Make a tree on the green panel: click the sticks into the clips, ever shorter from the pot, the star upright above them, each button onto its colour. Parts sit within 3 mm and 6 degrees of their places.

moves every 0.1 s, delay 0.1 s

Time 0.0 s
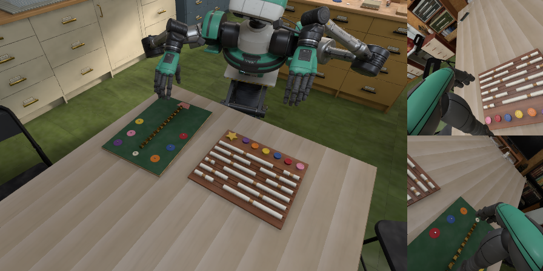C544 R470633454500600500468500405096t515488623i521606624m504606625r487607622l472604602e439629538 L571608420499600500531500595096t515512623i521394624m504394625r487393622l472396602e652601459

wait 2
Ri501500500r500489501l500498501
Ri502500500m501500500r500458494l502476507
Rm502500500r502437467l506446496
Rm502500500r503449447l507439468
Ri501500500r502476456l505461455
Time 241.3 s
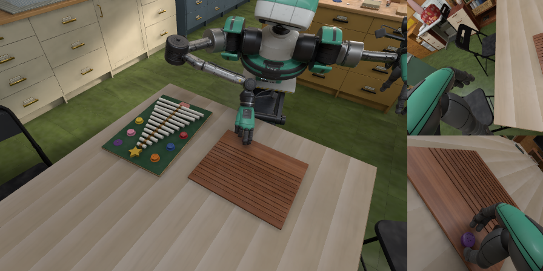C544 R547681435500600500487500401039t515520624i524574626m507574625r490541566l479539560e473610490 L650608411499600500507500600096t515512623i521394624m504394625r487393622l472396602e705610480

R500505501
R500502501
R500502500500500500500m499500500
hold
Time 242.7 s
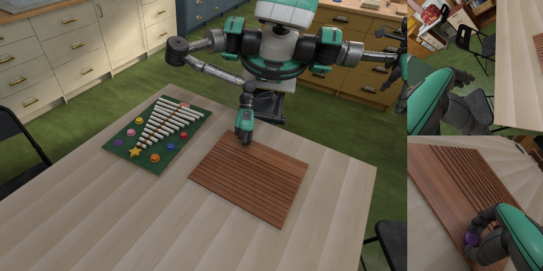C544 R547683435500600500487500401026t515525624i524565626m506566625r490541566l479539560e473611490 L650608411499600500507500600096t515512623i521394624m504394625r487393622l472396602e705610480

R500494500t500501500i500498500m501500500
R500489500t501513498i499493499m500497499r500500499l500500499
R498485500t502522495i498490498m500493497r500500497l500500497
R491481500500501500500t502518495l501500497
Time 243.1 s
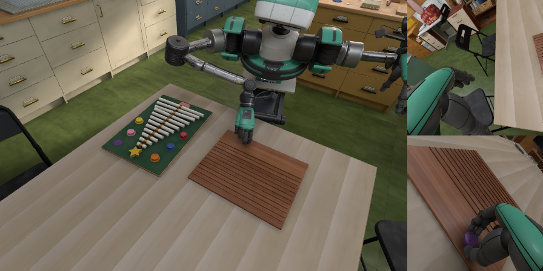C544 R547680435500600500487500401025t515525624i524564626m506564625r490540566l479539559e473610491 L650608411499600500507500600096t515512623i521394624m504394625r487393622l472396602e705610480

R482481500500502500500t502519494i498489496m500491496r500500497
R468483500500503500500i498488496r500500497l501501497e484492528
R457485500500503500500t501519494e480493538
R449488500500503500500t502520494r500500497l500500498
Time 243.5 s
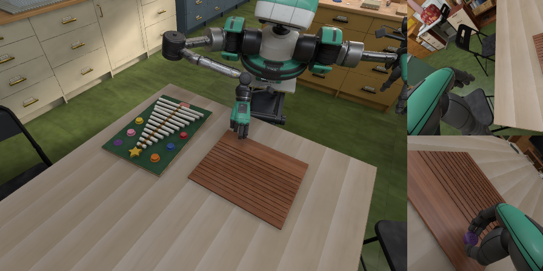C544 R539673435500600500484500401022t515527624i524564625m506563625r490540562l479539556e468607498 L650608411499600500507500600096t515512623i521394624m504394625r487393622l472396602e705610480

R445491500500504500500r500500497l500500498
R443492499500504500500t502522493i498487496m499490496l500500498
R443494500500504501500t502525491i498486495m499489495r500501497l500501498
R443495500500504501500t502527491i498485495m499488495
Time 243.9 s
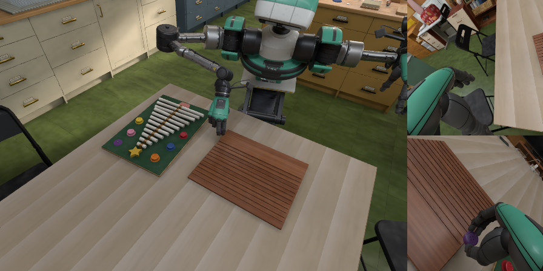C544 R517668435500600500479500402022t515527624i524564625m506563625r490540559l479540553e460609518 L650608411499600500507500600096t515512623i521394624m504394625r487393622l472396602e705610480

R443496499500504500500t502526491l500501499
R443497499500504500500r499501499l500501499
R443498500500504501500
R443498500500504501500
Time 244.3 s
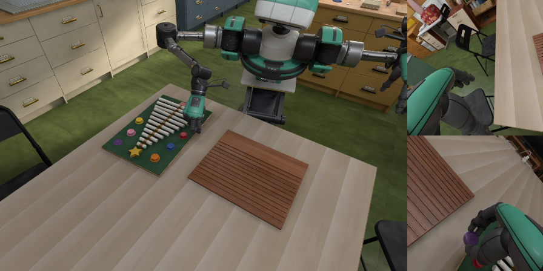C544 R492667435500600500473500404021t515527624i524563625m505563625r490541557l479541551e458612533 L650608411499600500507500600096t515512623i521394624m504394625r487393622l472396602e705610480

R443498499500504500500r500501499
R443499499499504500500
R443500500499504500500
R443500500500504500500
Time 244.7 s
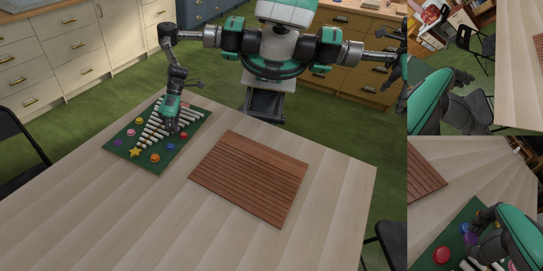C544 R468667435500600500468500405021t515527624i524563625m505563625r490542556l478541551e458614541 L650608411499600500507500600096t515512623i521394624m504394625r487393622l472396602e705610480

R443501499500504501500
R444502499500504501500
R444502500499504500500
R443503500499504500500
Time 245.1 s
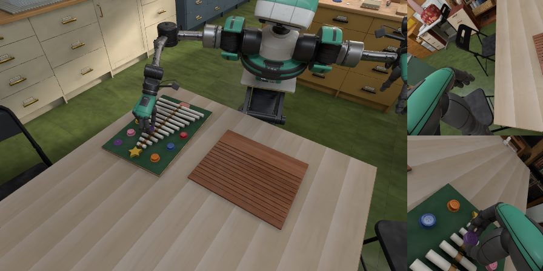C544 R444667435500600501463501407021t515527624i524563625m505563625r490542556l478541551e458615542 L650608411499600500507500600096t515512623i521394624m504394625r487393622l472396602e705610480

R443505500500504501500e498496486
R445506499500504501500e499494481
R448506499499504501500e500495480
R456508500499504501500
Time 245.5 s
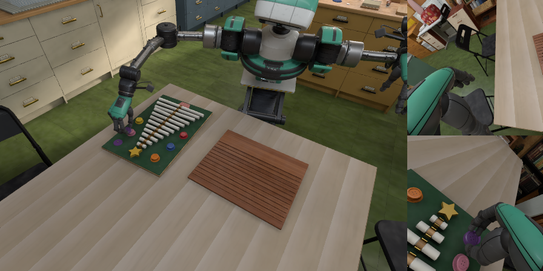C544 R420669435500600501458501409021t515527624i524563625m505563625r490542556l478541551e457613536 L650608411499600500507500600096t515512623i521394624m504394625r487393622l472396602e705610480

R466509500500504501500
R479509500500503501500
R489507499500502501500
R496504499
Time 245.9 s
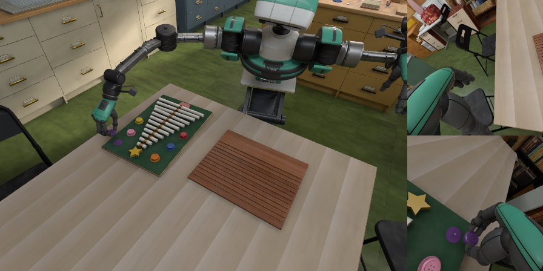C544 R405673435500600500453500412021t515527624i524563625m505563625r490542556l478541551e458613528 L650608411499600500507500600096t515512623i521394624m504394625r487393622l472396602e705610480

hold
R500500501
hold
R501499500
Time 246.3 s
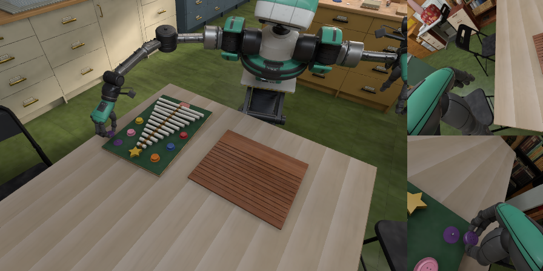C544 R404674435499600501453500412021t515527624i524563625m505563625r490542556l478541551e458614527 L650608411499600500507500600096t515512623i521394624m504394625r487393622l472396602e705610480

R507500496500500499500
R513501493
R516501491501500500500
R515502492501500500500
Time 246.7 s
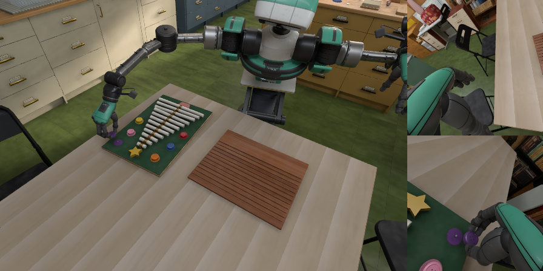C544 R406675433500600500453501412021t515527624i524563625m505563625r490542556l478541551e458614527 L650608411499600500507500600096t515512623i521394624m504394625r487393622l472396602e705610480

R510509494
R503516498
R499514499
R498509500
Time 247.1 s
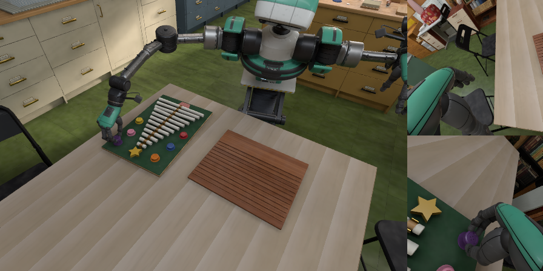C544 R410678431500600501453501412021t515527624i524563625m505563625r490542556l478541551e458614526 L650608411499600500507500600096t515512623i521394624m504394625r487393622l472396602e705610480

R499506500
R500506501
R499507501
R499507501
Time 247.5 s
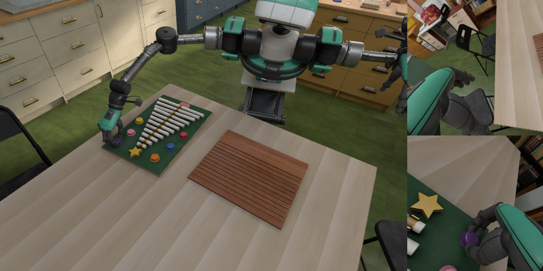C544 R410681431500600501453501412021t515527624i524563625m505563625r490542556l478541551e458615525 L650608411499600500507500600096t515512623i521394624m504394625r487393622l472396602e705610480

R500507501m500490496
hold
R499506500
hold
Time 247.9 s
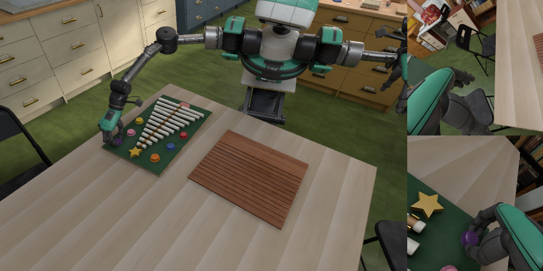C544 R410682431500600501453501412021t515527624i524563625m506563625r490542556l478541551e458615525 L650608411499600500507500600096t515512623i521394624m504394625r487393622l472396602e705610480

hold
R499503501t502521494i498489497m500492497
R499501501t501507498i499496499m500497499
Rt500499500i500501500m500501500
Rt500499500i500501500
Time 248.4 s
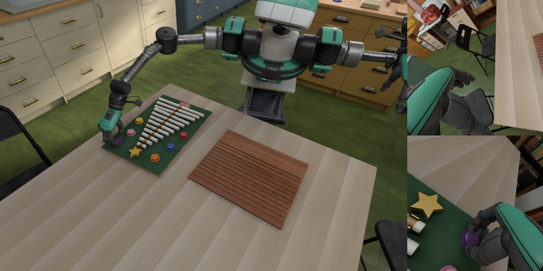C544 R410682431500600501453501412023t515526624i524563625m506563625r490542556l478541551e458615525 L650608411499600500507500600096t515512623i521394624m504394625r487393622l472396602e705610480

R500499501t500499500i500502500m500502500
R500496501t500498500i500502500m500503500
R500491500t500495500i500507500m500507500r500499501l500499501
R499486501t500495500i499509500m500508500r500497503l501498503
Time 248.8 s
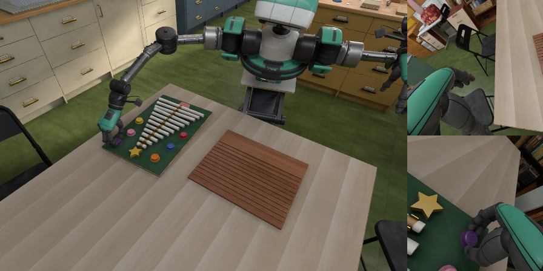C544 R410681431500600501453501412028t515523624i525566625m506566625r490542556l478541551e458615525 L650608411499600500507500600096t515512623i521394624m504394625r487393622l472396602e705610480

R496480504t500497500i499507500r500498506l500498505
R491475509i499503500
R484468515t500501500m501501500r500500503l500500502
R478464521r500500502l501500502e499491510
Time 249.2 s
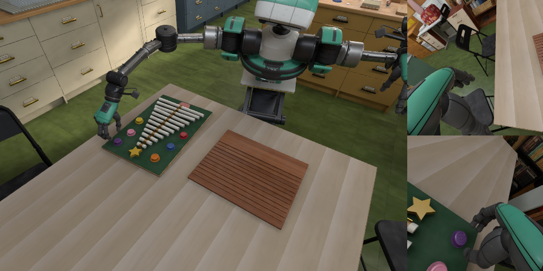C544 R407672433500600501453501412039t515519624i524574625m506573625r490540562l478539556e458614527 L650608411499600500507500600096t515512623i521394624m504394625r487393622l472396602e705610480

R475460525r500500502
R473459527r500500502
R475465525r500500502l500500502
R479472521r500500502
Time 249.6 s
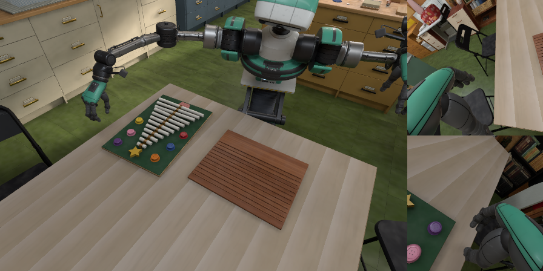C544 R397655444501600501452501412038t515520624i524574625m507573625r490540564l479539557e458611532 L650608411499600500507500600096t515512623i521394624m504394625r487393622l472396602e705610479

R483481517l500500502
R488488512
R494495506
hold
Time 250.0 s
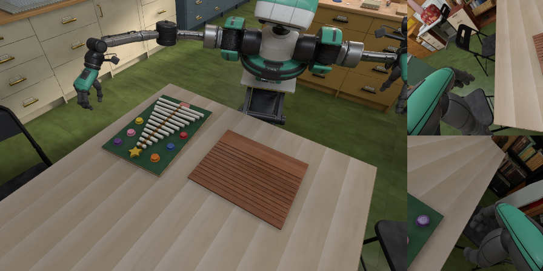C544 R390648451501600501452501412038t515520624i524574625m507573625r490540566l479539559e458609531 L650608411499600500507500600096t515512623i521394624m504394625r487393622l472396602e705610480

hold
hold
hold
hold
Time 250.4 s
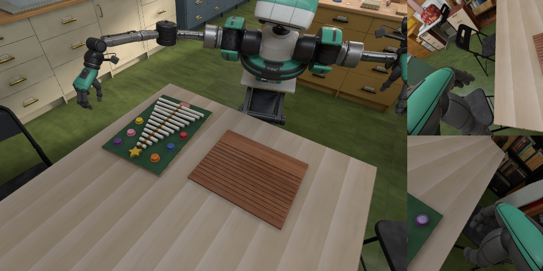C544 R390648451501600501452502412038t515520624i524574625m507573625r490540566l479539560e458609531 L650608411499600500507500600096t515512623i521394624m504394625r487393622l472396602e705610480

hold
hold
hold
hold
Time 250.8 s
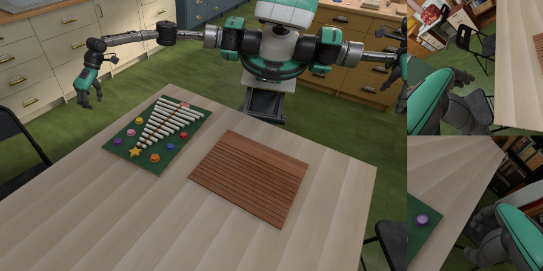C544 R390648451501600501452502412038t515520624i524574625m507573625r490540566l479539560e458609531 L650608411499600500507500600096t515512623i521394624m504394625r487393622l472396602e705610480

done
